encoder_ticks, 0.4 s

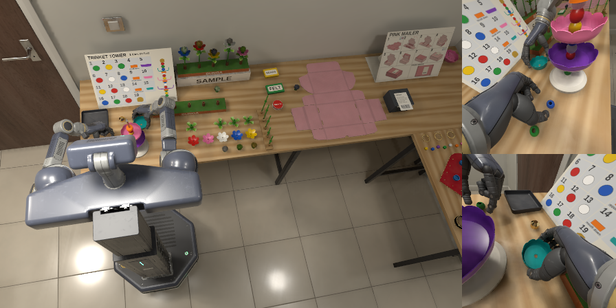R joints -13 36 18 52 31 -76 -46, 555 -36 23, -27 26 -93, 71 71 0, 70, tips 15 8 125, 21 93 126, 4 92 125, -12 88 122, -27 89 109. L joints 56 37 -74 79 75 -70 -29, 460 129 58, -30 -30 -91, -70 71 0, 28, tips 15 -17 124, 15 -77 125, 6 -44 74, -10 -40 66, -21 -39 59. Torso joints 592. Base. Camera -386 -211 1685, 38 -15 -91, -17 -98 8
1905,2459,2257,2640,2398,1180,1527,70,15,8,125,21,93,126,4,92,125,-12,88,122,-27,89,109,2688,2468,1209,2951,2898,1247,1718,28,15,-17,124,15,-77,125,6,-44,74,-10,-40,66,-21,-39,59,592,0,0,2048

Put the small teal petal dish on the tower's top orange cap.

1904,2463,2252,2676,2395,1143,1549,54,15,14,124,21,89,126,4,86,125,-12,87,122,-27,89,110,2688,2468,1208,2952,2898,1247,1718,28,15,-17,124,15,-76,125,6,-44,74,-10,-40,66,-21,-39,59,592,0,0,2048
